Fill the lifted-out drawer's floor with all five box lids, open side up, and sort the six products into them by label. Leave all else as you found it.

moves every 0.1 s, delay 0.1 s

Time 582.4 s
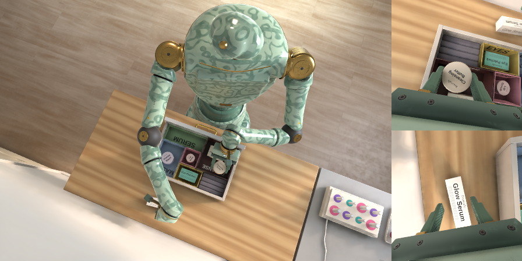C575 R455814248466593510527499596058e456756311 L527809284481582446406501534055e605790322

hold
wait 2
L502509501
L502519501
L501523500
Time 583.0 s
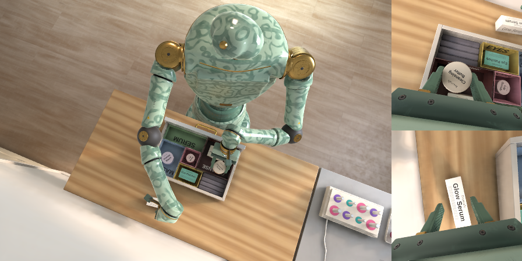C575 R455814248466593510527499596058e456756311 L527811284481582446406501535055e605790323

L501522500
L501522501
L500520501500500500500
L500515501
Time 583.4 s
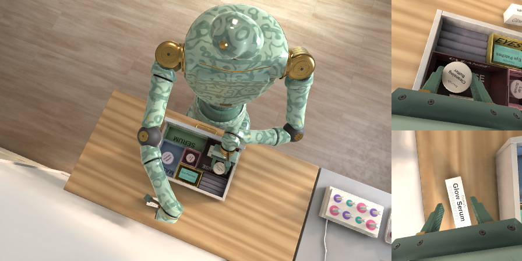C575 R455814248466593510527499596058e456756311 L528821284481582446406501535055e608792325

L500507501
L501503501
L501501500500500500514
hold
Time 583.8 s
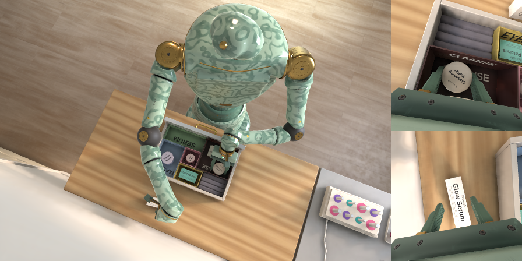C575 R455814248466593510527499596058e456756311 L528825284481582446406501535055e608792326

L500500500
hold
hold
hold
R500508501 L500488501
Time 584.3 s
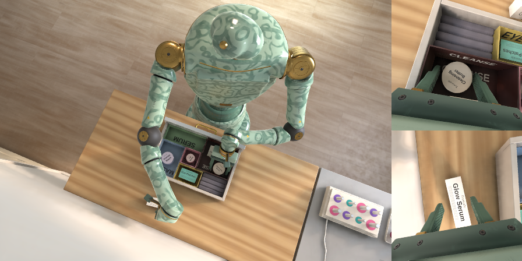C575 R455814248466593510527499596058e456756311 L528825284481582446406501535069e608792326

R500518501499499501500 L501475501
R500522501 L503465500500499500500
R500521501 L506458499500497500500
R500514500 L515456498498493500500
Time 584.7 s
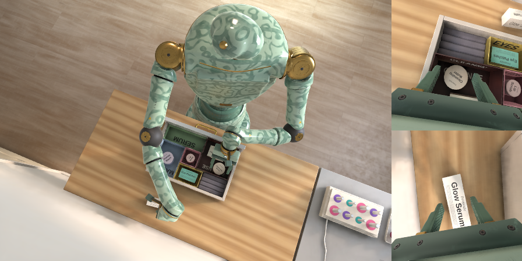C575 R455821248465593510526500597058e457759311 L529814284481582446406501534069e607791324

R500507500500500500478 L525460498497489500500e496501500
R500503501 L535469498497486500500e503505506
L542477497497485500500e509506509
L547483496496484500500
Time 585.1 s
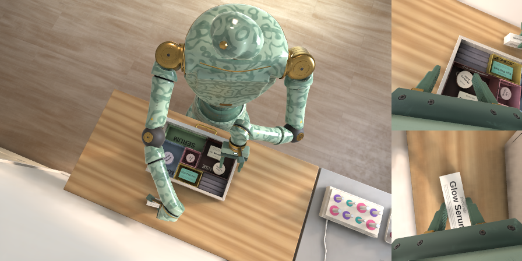C575 R455824248465593510526500597039e459760311 L540798283490580441402501518069e607791324

L547487496496485500500
R500501500500500500496 L540491497498488500500e524496503
L532493498499491500500e528486494
L519496498499495499500e519487494
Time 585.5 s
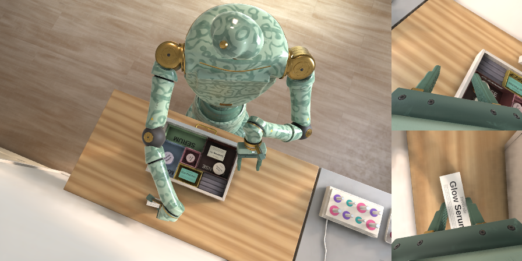C575 R455824248465593510526500597039e459760311 L557793282500577437400500501069e616791327

Le506495498
hold
hold
hold
hold
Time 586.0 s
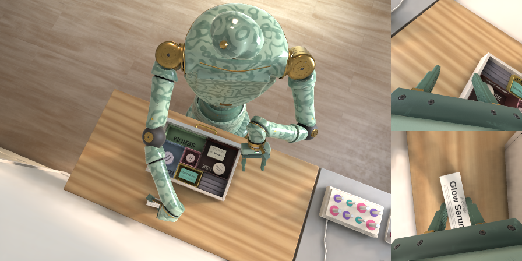C575 R455824248465593510526499597039e459760311 L562792282503577436400501496069e621788326

R500487501
R501472503
R503460510500501499500
R507456519500502499500
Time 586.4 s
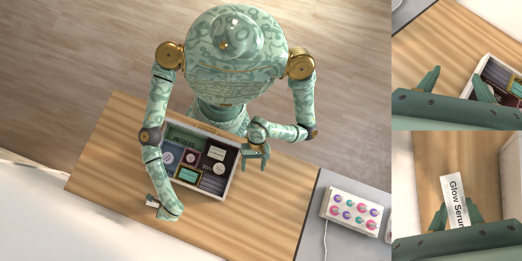C575 R455819248465593510526500597039e456759312 L562792282503577436400501496069e620788326

R511464532500502500500
R515478543
R517492548501502500500 L500500501
R518499550501503500500
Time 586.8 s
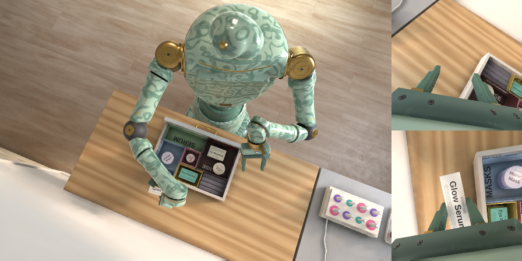C575 R461805263465593508528502596039e442755316 L562792282503577436400501496069e621788326

R519501552501503500500
R519502552501503499500
R519502552501503499500
R519502552501503499500
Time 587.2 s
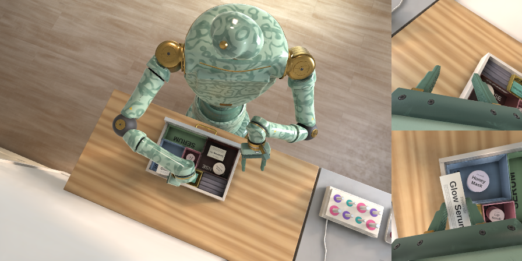C575 R470806284466593509532502595039e432752321 L562792282503577436400501496069e621788326

R519502551
R519502551501503500500
R518502552e501499499
R518502550501502500500e504502497
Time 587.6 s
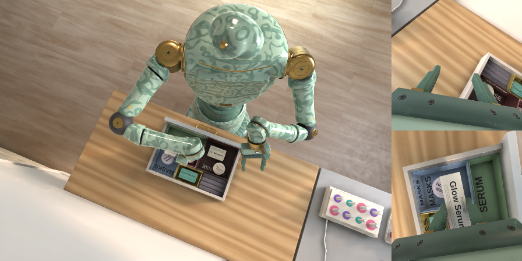C575 R478807305466594510535503594039e430749322 L562792282503577436400501496069e621788326

R516502545501502499500
R512501535
R507500521501501500500
hold
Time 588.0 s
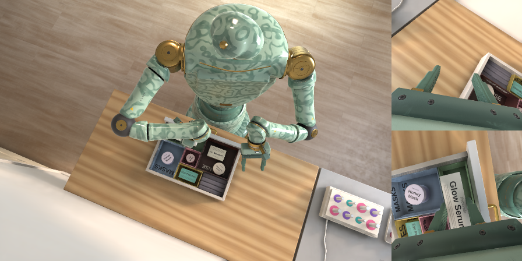C575 R484808321467594511537502593039e432749321 L562792282503577436400501496069e621788326

hold
hold
R499507500501500501500
R497516500
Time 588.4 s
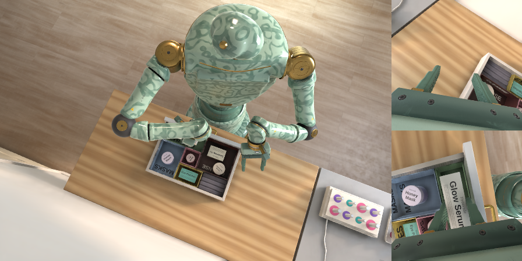C575 R485809323467594512537502593039e432749320 L562792282503577436400501496069e621788326

R498519500501500501500
R499519500
R500519500e501519506
R501517500
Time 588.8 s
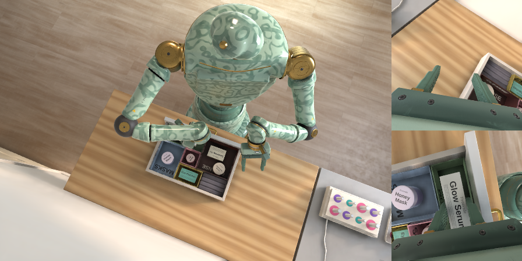C575 R484816323465593513537500593039e433755321 L562792282503577436400501496069e621788326

R500512500
R500507501
R500503501
R500502501500500500510
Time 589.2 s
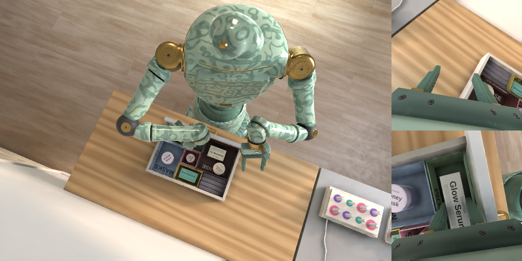C575 R484822323465593513537501593039e433760323 L562792282503577436400501496069e620788325

R500502501500500500508
hold
hold
hold
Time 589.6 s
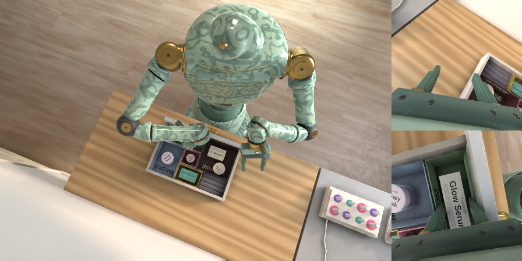C575 R484823323465593513537501593049e433761323 L562792282503577436400501496069e620788325

hold
hold
hold
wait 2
R500486500
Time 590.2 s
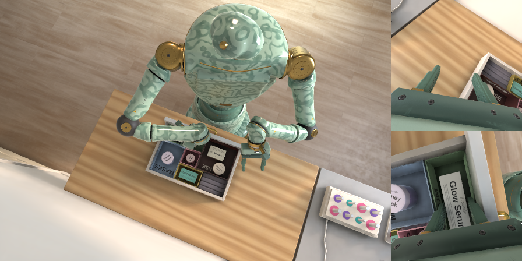C575 R484823323465593513537501593047e433761324 L562792282503577436400501496069e620788325

R500471499500499500500
R499460493500497501500
R497455486499494501500e499463491
R494455475499490502500e499465493
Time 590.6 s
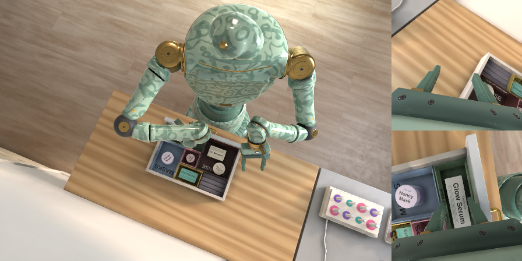C575 R484814322465593512536501593047e433751320 L562792282503577436400501496069e620788325

R492461466499487503500e500468495
R491468459499486503500e501470496
R490473454498486503500e503476497
R490477452498486503500e502481498
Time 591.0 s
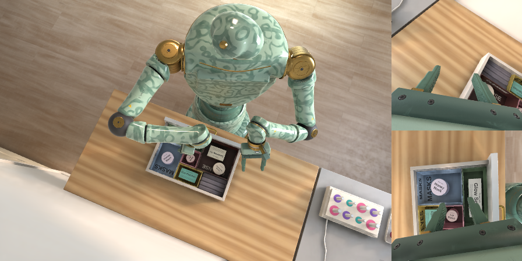C575 R481796310462592505521503598047e433737318 L562792282504577436400501496069e620788326

R490478452498486503500e503486498
R491481458498489503500e504488498
R493485467498492502500e504491498
R496492482
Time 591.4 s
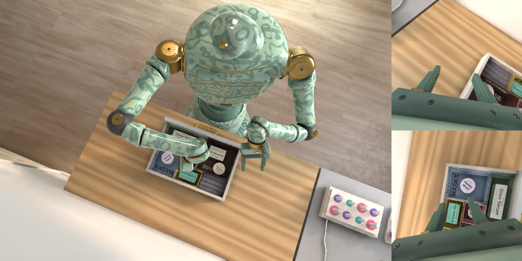C575 R477786290458591496501505600047e434730317 L562792282503577436400501496069e620788326

R499497494
hold
hold
hold
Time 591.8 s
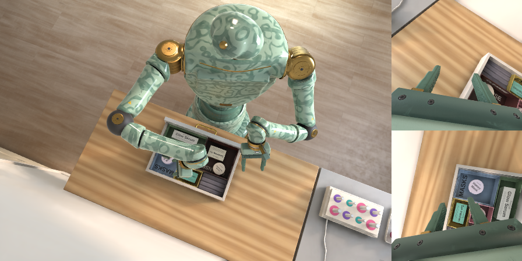C575 R475783283457590493496506600047e435729317 L562792282503577436400501496069e620788326

hold
hold
hold
hold
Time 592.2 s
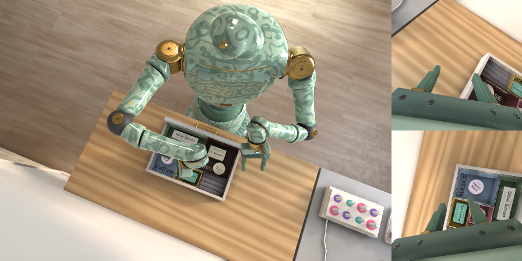C575 R475783283457590493496506600047e435729317 L562792282503577436400501496069e620788326

hold
hold
hold
hold
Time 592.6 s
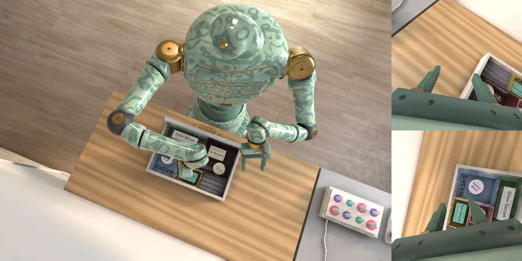C575 R475783283457590493496506600047e435729317 L562792282503577436400501496069e620788326

done
